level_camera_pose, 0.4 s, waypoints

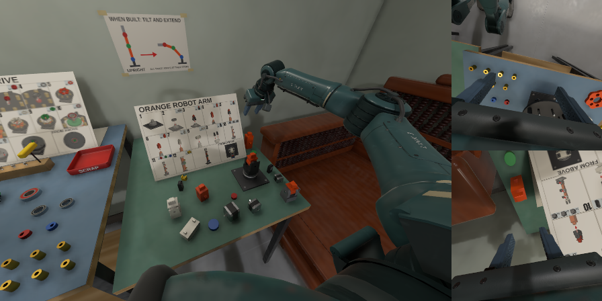R 116 284 647, -19 86 47, -94 -2 -34, 46. L -456 242 -6, 0 100 0, -93 0 -37, 110. Base. Head -22 38. Camera 484, 0 62 79, 100 0 0
R529571412481586547406498466046 L386561249500600500407500463110 B500500500 E500500

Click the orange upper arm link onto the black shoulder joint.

R529603412481586547407500463046
